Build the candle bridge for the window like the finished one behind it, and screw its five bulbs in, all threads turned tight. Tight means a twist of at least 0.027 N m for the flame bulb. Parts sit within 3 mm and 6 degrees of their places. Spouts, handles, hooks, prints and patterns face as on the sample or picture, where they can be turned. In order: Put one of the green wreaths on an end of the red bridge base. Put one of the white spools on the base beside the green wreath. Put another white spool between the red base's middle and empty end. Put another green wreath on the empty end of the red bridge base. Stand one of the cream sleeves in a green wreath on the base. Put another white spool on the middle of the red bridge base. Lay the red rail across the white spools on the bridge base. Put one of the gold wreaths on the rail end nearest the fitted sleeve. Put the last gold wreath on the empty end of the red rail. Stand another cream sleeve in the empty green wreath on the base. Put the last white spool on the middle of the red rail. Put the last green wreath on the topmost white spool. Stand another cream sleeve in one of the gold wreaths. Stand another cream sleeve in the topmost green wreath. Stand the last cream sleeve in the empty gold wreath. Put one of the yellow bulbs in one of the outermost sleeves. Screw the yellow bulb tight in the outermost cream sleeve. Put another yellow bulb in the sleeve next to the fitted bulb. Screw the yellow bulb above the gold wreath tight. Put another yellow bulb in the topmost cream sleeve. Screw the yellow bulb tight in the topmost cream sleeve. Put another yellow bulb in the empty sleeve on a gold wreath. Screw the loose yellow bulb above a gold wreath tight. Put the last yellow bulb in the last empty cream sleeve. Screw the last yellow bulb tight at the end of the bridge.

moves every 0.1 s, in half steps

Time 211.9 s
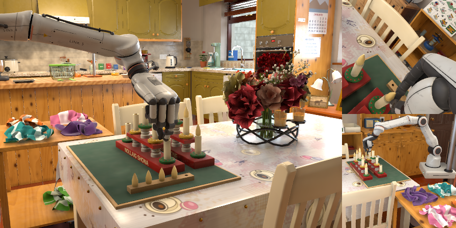C510 R495555489500600501575501433000t524557674i524575677m509564599r486559588l469558580e371478469

Rt500486502i498511501
hold
Rt499493501
Ri501502500
hold
Ri499500500
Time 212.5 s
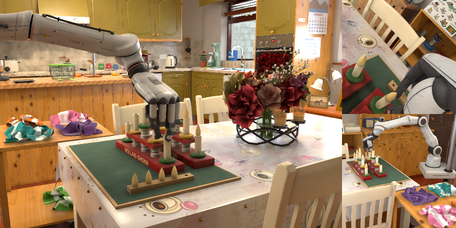C510 R495555490501600501575501434010t523544676i523586678m509564599r486559588l469558580e372479469

Rt499501500i499501500m500500502r500499502l500500501
Ri499502500m499498506r500500503l501498504
Rt499501500l501498504
Rt499495500i499507500r500500503l501498504
Rt499490500i499511500
Rr500499502
